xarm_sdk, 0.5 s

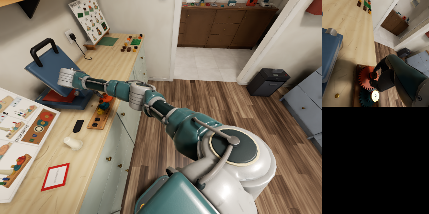R 698 -111 69, 1 1 -100, 31 -95 0, 14, tips 15 27 124, 15 67 125, 7 45 62, -10 43 56, -22 42 51. Base. Camera 111 -51 573, 45 -40 -80, -66 -75 0
arm.set_servo_cartesian([698.4, -111.1, 68.8, -179.9, -0.6, 18.0])
arm.set_gripper_position(122)
arm.move_thumb(14.7, 27.0, 123.9)
arm.move_index(15.2, 67.0, 124.9)
arm.move_middle(6.8, 44.6, 62.5)
arm.move_ring(-10.1, 43.2, 55.7)
arm.move_little(-22.0, 41.6, 50.5)
base.move(0.0, 0.0, 0.0)

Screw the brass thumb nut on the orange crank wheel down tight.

arm.set_servo_cartesian([697.5, -111.5, 69.0, -180.0, -0.1, 77.5])
arm.set_gripper_position(139)
arm.move_thumb(14.5, 24.8, 123.9)
arm.move_index(15.2, 68.1, 124.9)
arm.move_middle(6.8, 43.2, 71.1)
arm.move_ring(-10.0, 39.6, 60.2)
arm.move_little(-21.1, 39.3, 57.0)
base.move(-0.1, 0.0, 0.0)
